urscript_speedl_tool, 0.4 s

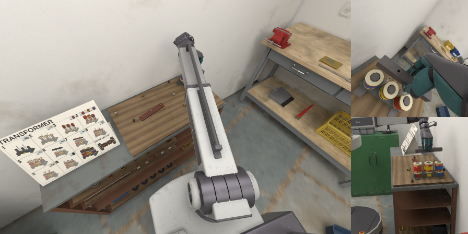R 120 618 848, 0 100 0, 79 0 61, 22, tips 16 28 122, 22 65 123, 4 65 123, -13 65 120, -28 61 108. Base. Camera 837, 0 82 57, 100 0 0

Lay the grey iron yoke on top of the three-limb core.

speedl(in_tool([0.004, 0.003, 0.015, 0.01, -0.01, 0.18]), a=5)
rq_move(234)
set_thumb([0.000, 0.000, 0.000])
set_index([0.000, 0.000, 0.000])
set_middle([0.000, 0.000, 0.000])
set_ring([0.000, 0.000, 0.000])
set_little([0.000, 0.000, 0.000])
set_base([0.000, 0.000, 0.000])
